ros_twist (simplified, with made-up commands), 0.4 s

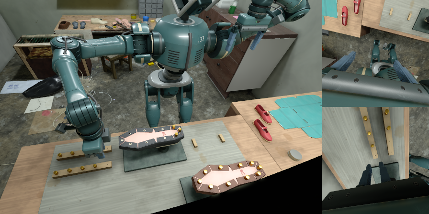R 494 -413 1028, 1 1 -100, -100 1 -1, 22. L 245 187 1261, 0 0 -100, 0 -100 0, 110. Base. Camera 775 -298 1541, -65 20 -73, 22 97 7

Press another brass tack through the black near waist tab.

right_twist: {linear: {x: 0.005, y: -0.100, z: -0.133}, angular: {x: 0.00, y: 0.00, z: 0.00}}
right_gripper: {position: 0.022}
left_twist: {linear: {x: 0.000, y: 0.000, z: 0.000}, angular: {x: 0.00, y: 0.00, z: 0.00}}
left_gripper: {position: 0.110}
cmd_vel: {linear: {x: 0.000, y: 0.000}, angular: {z: 0.000}}
